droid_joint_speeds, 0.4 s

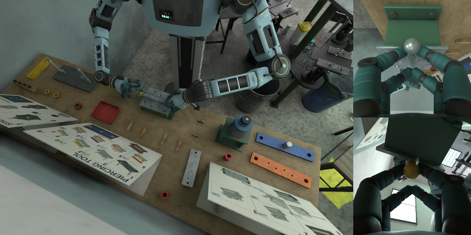R joints -12 48 -20 99 141 -64 138, 355 -128 898, 12 99 0, -93 12 -34, 11, tips 18 -14 130, 19 13 131, -19 5 127, -19 -5 127. L joints 38 44 -57 114 -98 67 45, 382 31 898, -9 -63 -77, 99 -13 0, 11, tips 19 14 130, 19 -13 130, -19 -5 128, -19 5 128. Torso joints 720. Base. Camera 732 183 1558, -39 -14 -91, -26 96 -4

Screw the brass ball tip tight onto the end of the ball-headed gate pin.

[0.01, 0.00, 0.00, 0.00, 0.00, 0.00, 0.01, 1.00, 0.000, -0.014, 0.010, 0.000, 0.019, 0.020, 0.000, 0.015, 0.012, 0.000, -0.017, 0.015, 0.00, -0.01, 0.00, -0.01, 0.00, 0.00, -0.01, 1.00, 0.000, 0.011, 0.007, 0.000, -0.016, 0.017, 0.000, -0.013, 0.012, 0.000, 0.013, 0.012, 0.000, 0.000, 0.000, 0.000]
